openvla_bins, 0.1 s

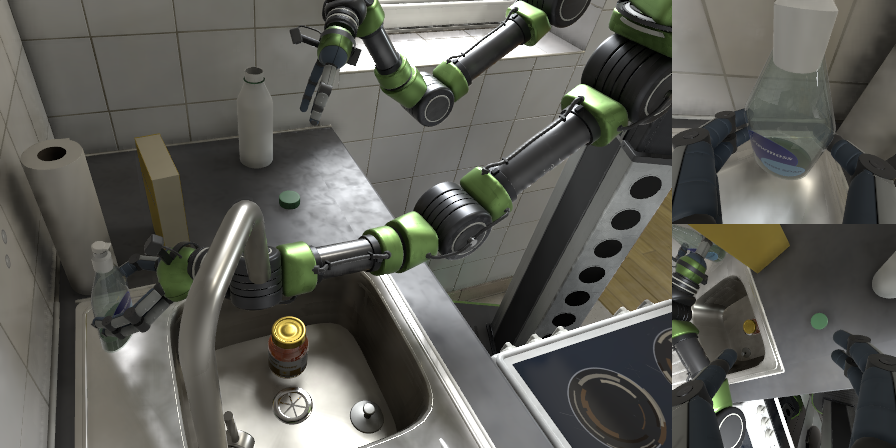R -43 -211 921, -35 89 30, -12 -36 92, 106, tips 0 -62 146, 12 61 147, -12 61 146. L -338 117 735, -92 40 -2, -29 -65 71, 65, tips 0 41 145, 12 -41 147, -12 -42 147. Camera 1675, 8 -75 -66

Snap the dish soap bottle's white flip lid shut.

128 128 128 128 128 128 214 128 128 128 128 128 128 128 128 128 128 130 130 130 128 127 103 128 128 128 128 128 128 128 128 128
